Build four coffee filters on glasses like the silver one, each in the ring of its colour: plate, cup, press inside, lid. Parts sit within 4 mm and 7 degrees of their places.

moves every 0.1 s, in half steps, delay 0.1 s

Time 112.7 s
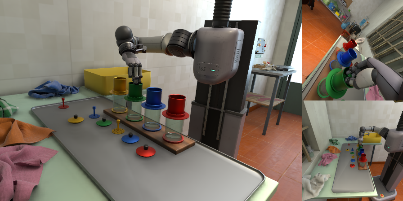C517 R488542434505600492538491408004t512531605i520548606m505547605r492536547e479512531

R502488497t500497500i500503500m500503500
R502482497t500497499i500504499m500504499
R502478497t500495500i500505500m500505500r500499502
R502472497t500497500i500503500m500503500r500499504
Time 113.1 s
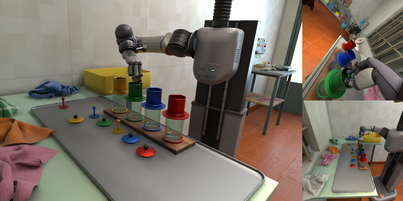C517 R488539434505600492538491408011t512528604i520552606m505551605r492536547e478511530

R504470498r500498505
R503476499r500499505
Rr500499504
Rr500500503
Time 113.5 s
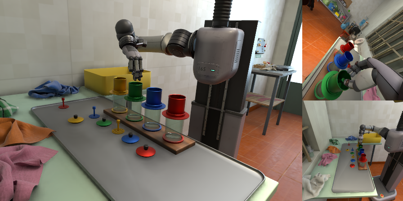C517 R488535434505600492538491408016t512525605i520554606m505553605r492534552e478511529

hold
hold
R487490501t501496500i500503500m500504500
R467482503500498500500
R434482511500494500500
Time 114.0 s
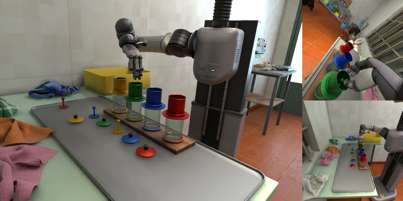C517 R487535434505600492538491408017t512525605i520555606m505554605r492534555e478511529

R405494516501488503500t500498500
R386512520502484504500
R380530522502482504500
R383552521502484504500
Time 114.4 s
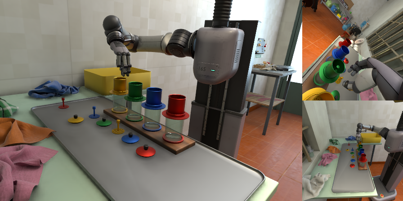C517 R474533436505600493543491410023t513521605i520557606m505557605r492534555e477510528

R390568521502486504500
R406588519502488504500
R422600515501490503500
R443610512
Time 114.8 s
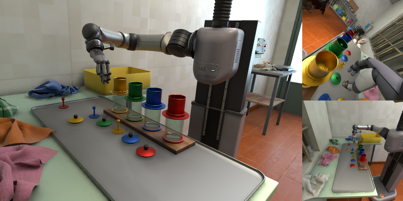C517 R455543440504600494551493414023t513521605i520557606m505557605r492534555e475508525

R460608508501496503500
R476596504
R489580503
R497558501
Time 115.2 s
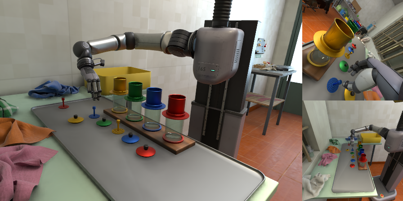C517 R447563442504600495554494416023t513521605i520557606m505557605r492534555e472506521

R500538500
R501520498
R503508499
hold
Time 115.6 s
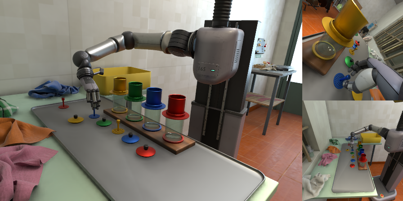C517 R446569442503600495554494416023t513521605i520557606m505557605r492534555e472506520

hold
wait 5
R503496499
hold
hold
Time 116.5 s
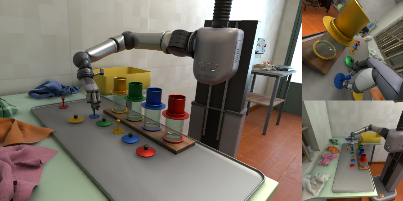C517 R447569442503600495554494416023t513521605i520557606m505557605r492534555e472506520

hold
hold
R501502498t500506500i500493500m500495500
hold
Rt500506500i499492499
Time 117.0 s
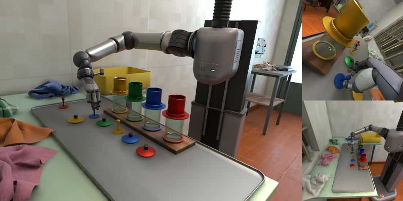C517 R447569442503600495554494416016t513525605i521552606m505554605r492534555e472506520

Rt500505500i499492499m500495500
Rt500505500i500493500m500495500
Rt500505500i500495500m500495500
Rt500500499i500501500m500495500
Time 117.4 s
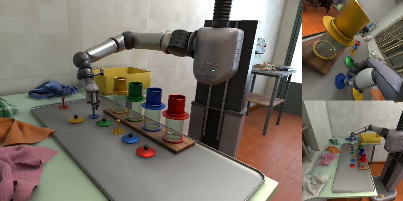C517 R447570442503600495554494416006t513529605i520546606m505550605r492534555e472506520

Rt500505498i499498499m500498499
R501488498t501509497i499496498m500497498r500500498
R503474499t501511497i499495498
R503446499t500508498i499496499r500500497
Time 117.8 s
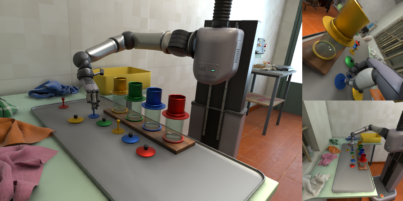C517 R447569442503600495554494416004t513530604i520545605m505549605r492534554e472506520

R506418499
R510394495t500506498m500496498r500500498
R521378489500498500500r500500498
R537376483501496498500t501507498m500495498r500500498
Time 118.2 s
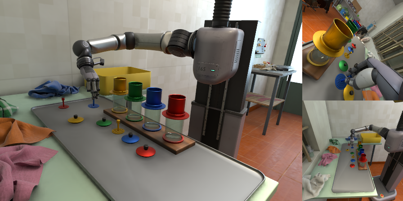C517 R447556442503600495554494416003t513531604i520544606m505549605r492534551e473506522

R552378478501494498500r500500498
R569388470501490498500t501508498r500501498
R582400464498486499500
R596416456498482499500t501509497i499496498m500494497r500501498
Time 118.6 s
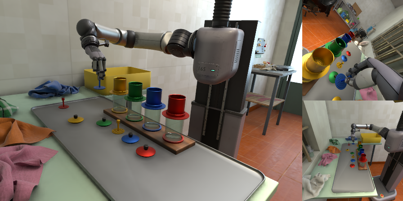C517 R456536438504600495557494418003t513531604i520544606m505549605r492534549e473505522

R605432453498480499500
R615448449499478497500
R618460447499476497500r500501499
R624474446499474497500t501510497e484464457
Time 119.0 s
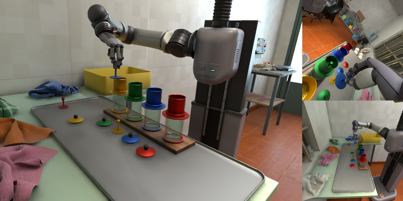C517 R473525430505600495566493425003t513531604i520544605m505549605r492535547e471500518

R624486446497476498500
R617500448497478498500
R608510452497482498500
R591518460498486499500
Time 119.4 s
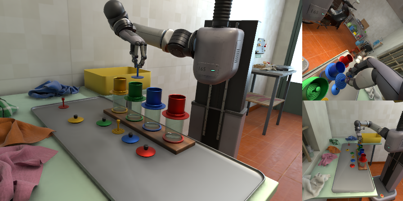C517 R492523421506600494575492435003t513531604i520544605m505549605r492536547e468493510

R572522467498490499500
R549522479
R529520488
R515514495500498500500
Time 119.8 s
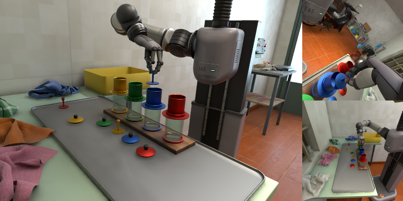C517 R504527415507600494579491439003t513531604i520544605m505549605r492536547e467489503

hold
R504502498
hold
hold
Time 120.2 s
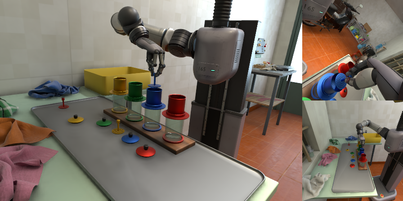C517 R504528415507600494579491439003t513531604i520544605m505549605r492536547e467489502

hold
R500502500504500498500
R500510500505500496500
R500526500505500496500
R501542498
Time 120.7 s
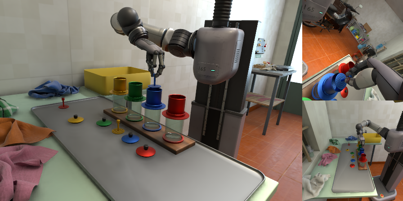C517 R504529415508600496579491439003t513531604i520544605m505549605r492536547e467489501

R501552498
R502556501
R502548501
R502536501
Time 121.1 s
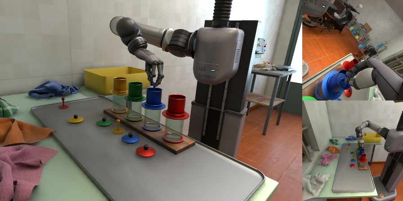C517 R504537415509600497579491439003t513531604i520544605m505549605r492536547e466491501

R503522499
hold
hold
hold
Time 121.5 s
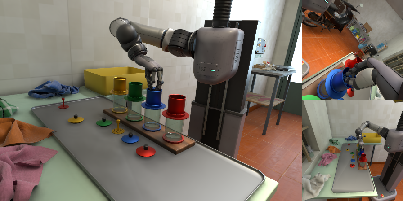C517 R504541415509600497579491439003t513531604i520544605m505549605r492536547e466492501

hold
R501496498t500508498i500498500
R501494498t500503499i500499500m500498499
R503490499t500499500i500501500m500501500
R504488498t500498500i500502500m500502500
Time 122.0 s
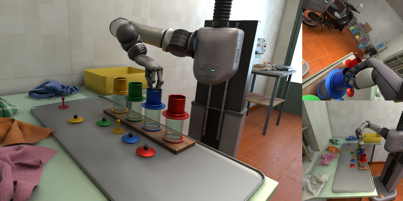C517 R504541415509600497579491439004t513530605i520544606m505550605r492536547e466492501

R506482499t500497500i500503500m500503500
R504478498t500496500i500504500m500504500
R504472498i500507500m500504500r500499503
R503470499m500501500r500499504
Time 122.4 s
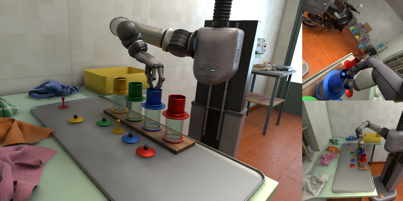C517 R504538415509600497579491439011t512527605i520548605m505553605r492536547e466491501

R503476499i500505500r500500505
Rr500499505
Rr500499504
Rr500499503
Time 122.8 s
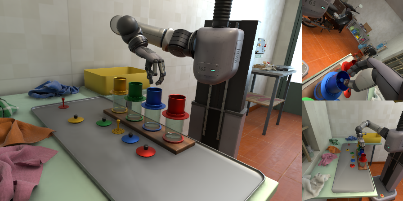C517 R505535415509600497579491439016t512525605i520553605m505554605r492535553e466490501

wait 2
R488486497500496500500t500496500i500504500m500504500r500500501
R468474494500490500500
R434476489501478503500e496504481
R407492486500466504500
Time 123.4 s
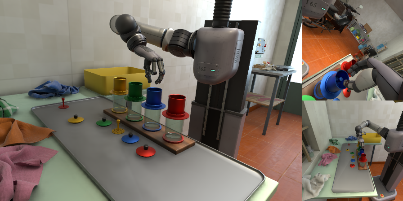C517 R503533415509600497580491441021t512523605i520556605m505556605r492534555e466490500

R392526484499460506500
R392558484499458506500
R409590488499464506500
R428612490498474503500
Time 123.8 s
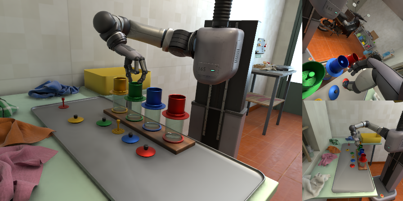C517 R484537413507600498592493461024t512521605i520558605m505558605r492534556e465492492

R452624494499484502500
R472626496499492502500
R487612499
R497594501
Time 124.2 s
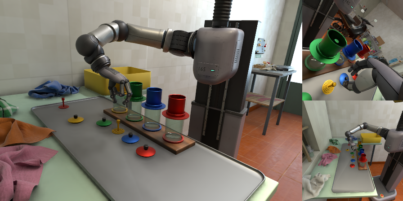C517 R476554412507600498595493469024t512521605i520558605m505558605r492534556e464496487

R500568500
R503546499
R503524499
hold
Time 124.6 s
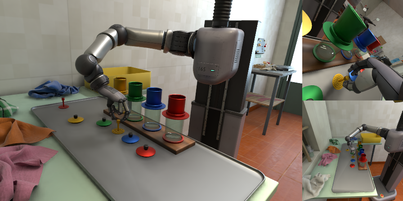C517 R475568412506600498595493470024t512521605i520558605m505558605r492534556e463501484

hold
hold
R502500501t500506500i500496500m500496500
R500500500t500507500i500495500m500495500
Ri500495500m500495500
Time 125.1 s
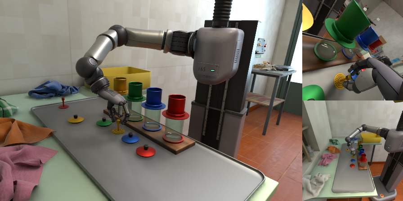C517 R475569412506600498595494470020t512524605i520556605m505556605r492534556e463501484

R501500498t500506500i500495500m500495500
Rt500505500i500495500m500495500
Rt500505500i500494500m500495500
Ri500494500m500495500
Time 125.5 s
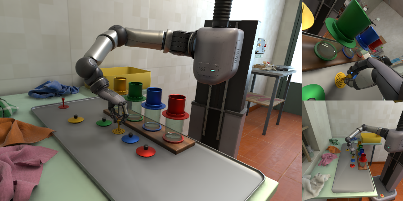C517 R475570411506600498595493470007t512530605i520550606m505550606r492534556e463501484

R502496501t500504498i499498499m500499499
R502486501t501509497i499497498m500497498r500500498
R502470501t501513495i499497498m500496497
R502440501t501511496i499496498r500500497e500486514
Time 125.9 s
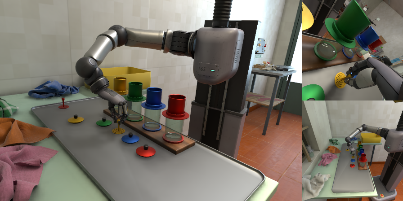C517 R475569411506600498595494470005t512531605i520549606m505549605r492534555e463501484

R503412502i499495498
R502386508500502500500t501509497i499494498m500495498r500500498
R500370519500504500500r500500498
R499366535500508500500
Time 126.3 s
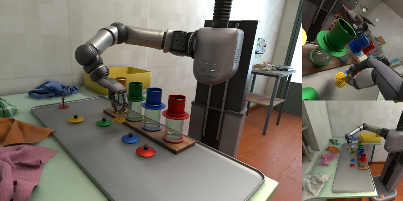C517 R475557412506600498595494470004t513532604i520549605m505549605r492534552e463497487

R497368550500514500500r500500498
R494382570501524498500
R492398587499532497500r500500498
R489424600499540497500
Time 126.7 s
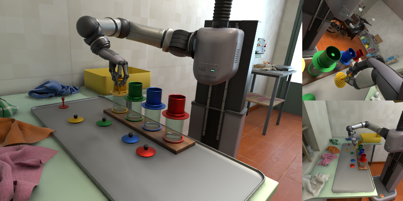C517 R474534421506600497592493460004t513532604i521548605m506549605r492534550e466493502

R491448605499544497500r500501498
R489472604499546497500
R490490602499544497500
R490504591499536497500
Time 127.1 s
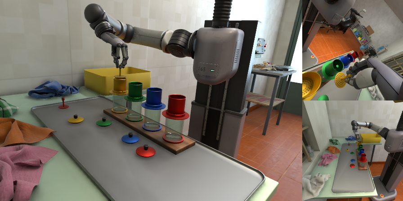C517 R472525438506600494579492439004t513532604i521548605m506549605r492535548e473503522

R493512578501528498500r500501499
R495516556501518498500
R497514536e526528530
R498510518500504500500e516510520
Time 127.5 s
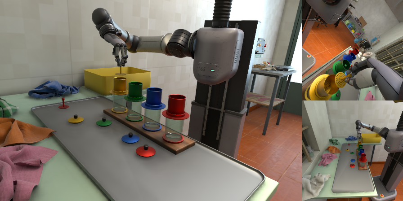C517 R471527450506600493569491428004t513532604i521548605m506549605r492536547e478512530

hold
hold
hold
hold
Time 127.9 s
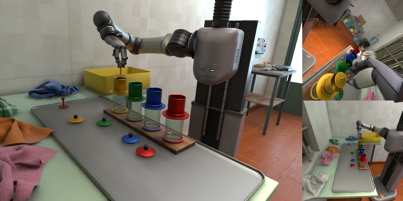C517 R471528452506600493567491427004t513532604i521548605m506549605r492536547e480513532

R498504499
R496510500
R496526500
R498540499
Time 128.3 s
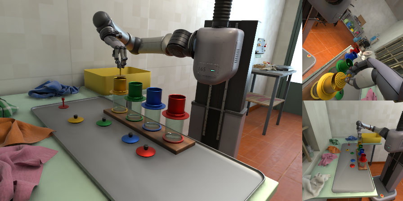C517 R470529452506600493567491427004t513532604i521548605m506549605r492536547e480513532

R501552498
R503556499
R503548499
R503538499
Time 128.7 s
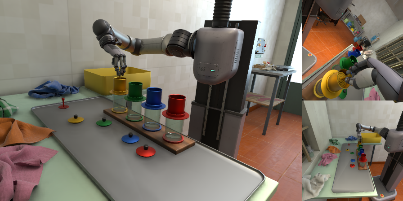C517 R470537452506600493567491427004t513532604i521548605m506549605r492536547e482514533

hold
R501510498
hold
hold
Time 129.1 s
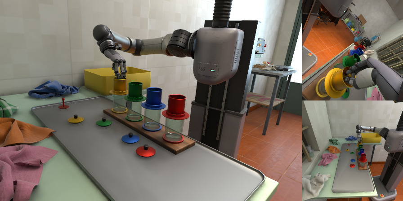C517 R470541452506600493568491427004t513532604i521548605m506549605r492536547e483515534

hold
R501496498t502507498i498496499m499496498
R501494498t501502499i499499499m500499499
R502490497t500499500i500501500m500501500
R504488498t499498500i501502500m501503500
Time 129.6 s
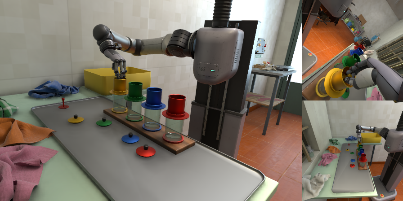C517 R470541452506600493567491427006t513531604i520549605m505549605r492536547e482515534

R504482498t500497500i501503500m500504500
R504478498t500497500i500504500m500504500
R504472498t500497500i500502500m500502500r500500501
R502470497t500497500i499501500r500499504
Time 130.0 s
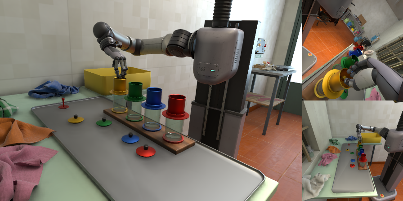C517 R470538452506600493567491427013t513528604i521553605m506553605r492536547e482515534

Rr500498505
R501486498r500498506
hold
Rr500500503
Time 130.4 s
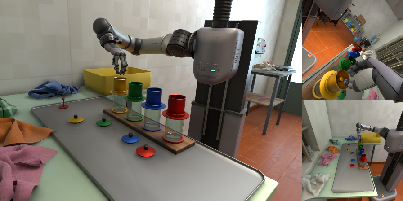C517 R470535452506600493567491427015t513526604i520553605m506554605r492534553e481514533

Rr500500502
hold
R496492500500502500500t500496500i500504500m500504500
R485478502
R458476507502508501500t500496500
R423488513502514501500
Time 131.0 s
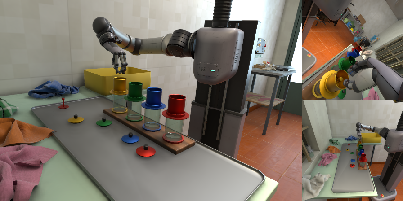C517 R470534452506600493567491426020t513523604i520556605m506556605r492534555e481514533

R394512518502522501500
R378532521502528501500
R375548523502532501500
R376556521503536502500
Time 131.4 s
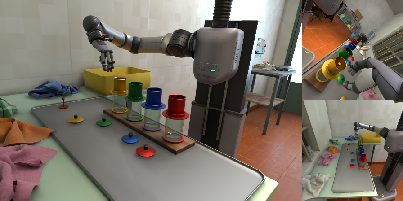C517 R455534455506600493559491420023t513521604i520557605m506558605r492534555e479512531

R377564522503536502500
R380568522503536502500
R382572523502534504500
R385576522502532504500
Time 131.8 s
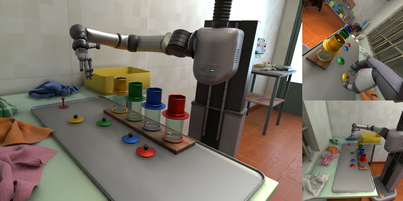C517 R434544459504600493542492410023t513521604i520557605m506558605r492534555e477509528

R390578521501528503500
R398580519501524503500
R415576515501518503500
R437570510502512504500
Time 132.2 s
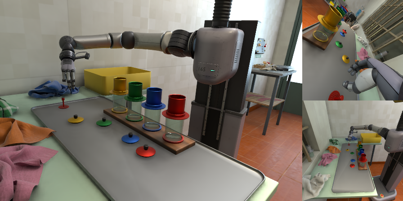C517 R414558463503600493526493404023t513521604i520557605m506558605r492534555e470504516

R461560506
R482544503
R494528501
hold
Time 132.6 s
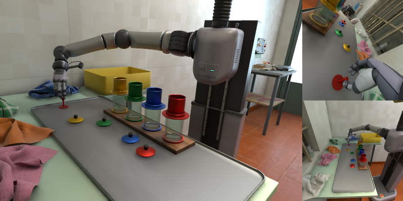C517 R407567464502600494522494403023t513521604i520557605m506558605r492534555e467505509

hold
R503500499
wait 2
R503500499t500505500i500495500m499495500
R503502499
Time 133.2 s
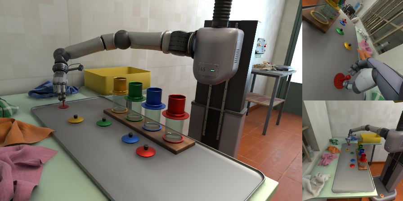C517 R407569464501600494522494403023t513521604i520557605m506558605r492534555e466505508

Rt500505500i500495500m500495500
Rt500504500i500495500m500495500
Rt500504500i500495500m500495500
Rt500504500i500495500m500495500
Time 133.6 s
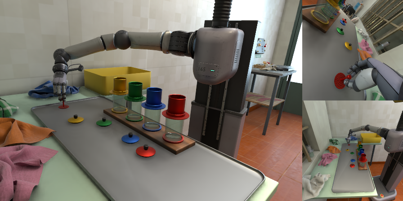C517 R407570464501600494522494403012t513526604i520551605m505552605r492534555e466505508

Rt500504500i500494500m500495500
R503496499t500499500i500494500m500497500
R503486499t500504499i499498499m500499499
R507470497t501509497i498498498m500497498r500500498
